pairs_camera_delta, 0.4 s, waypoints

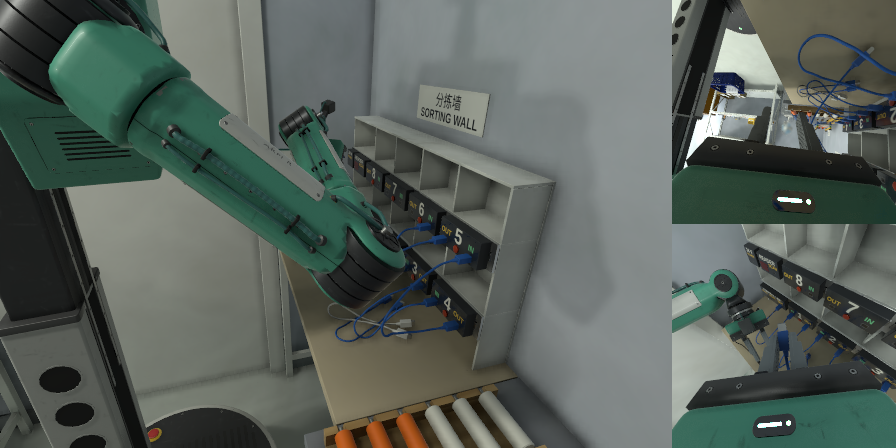R -8 -147 928, 30 22 93, 93 15 -34, 15. L -66 -17 1075, -3 89 -46, 100 2 -4, 38. Base. Camera 605, 1 -91 -42

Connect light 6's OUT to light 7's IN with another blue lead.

R: position x=-21 y=-71 z=-31 rotation rx=+7.3 ry=-14.4 rz=-8.0 grip=-15 | L: position x=-9 y=-11 z=-4 rotation rx=-2.5 ry=-10.9 rz=-4.9 | base forward=+0 left=+0 turn_left=+0.0
